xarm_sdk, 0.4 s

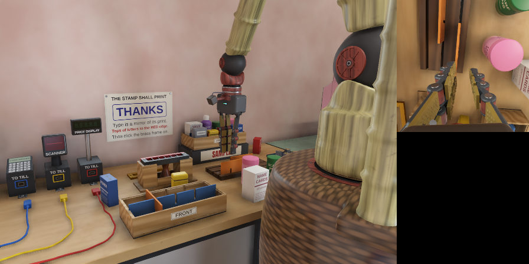R 463 -199 915, 0 0 -100, -98 20 0, 22. Camera -69 573 1179, 64 -74 -22, -75 -66 1
arm.set_servo_cartesian([463.1, -199.0, 914.8, -179.8, 0.3, -101.4])
arm.set_gripper_position(142)

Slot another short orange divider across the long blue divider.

arm.set_servo_cartesian([463.4, -251.1, 900.2, -179.9, -0.3, -109.9])
